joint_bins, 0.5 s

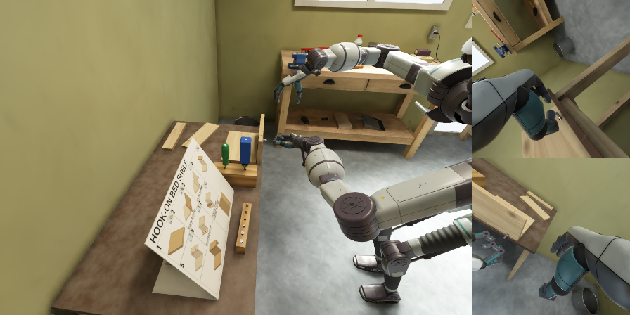R joints 114 84 -80 115 69 -61 35, 683 -470 164, 0 0 -100, 100 0 0, 90, tips 21 3 153, 30 113 155, 6 113 154. L joints 93 15 -93 99 -13 -41 -16, 748 -280 13, 98 -16 -13, 19 95 24, 9, tips 24 -38 133, 26 -79 135, 9 -54 93. Torso joints 370. Base. Camera 812 788 727, 10 -78 -62, -99 -13 1

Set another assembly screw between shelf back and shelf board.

128 128 128 128 128 128 128 194 128 128 128 128 128 128 128 128 128 134 156 147 176 177 82 141 18 128 128 128 128 128 128 128 128 128 128 128 128 128
